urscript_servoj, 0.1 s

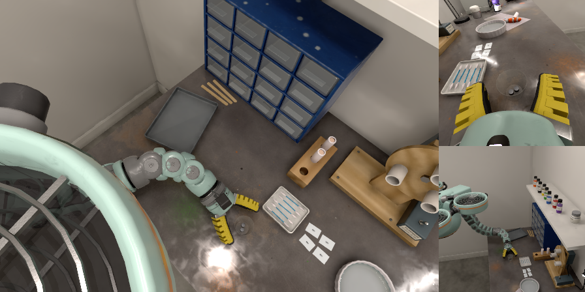R joints 63 10 0 16 -63 -24 -103, 263 -486 35, -61 -67 -42, -75 67 1, 72. Torso joints 690. Camera 171 -402 699, 42 -4 -91, -1 -100 4
servoj([1.1054, 0.1666, -0.0060, 0.2808, -1.1038, -0.4212, -1.7933])
rq_move(44)
set_torso([0.690])

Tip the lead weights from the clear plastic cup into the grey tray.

servoj([1.1205, 0.1717, 0.0012, 0.2684, -1.0912, -0.4087, -1.7714])
rq_move(85)
